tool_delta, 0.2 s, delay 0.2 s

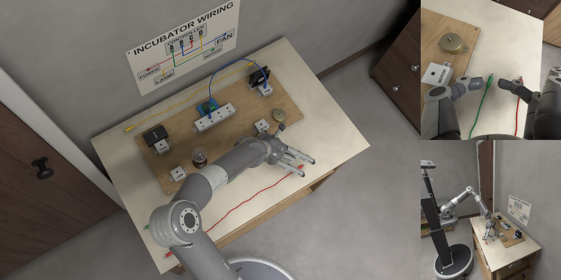R 263 1399 493, 52 78 34, 67 -13 -73, 27, tips 0 -26 158, 30 121 160, 0 24 160, -30 122 159. Base. Camera 1453, 0 94 35, 100 0 0

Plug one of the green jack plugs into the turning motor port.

R491501512497499504499t500501500i500504496m500500500r500504496 B500500500
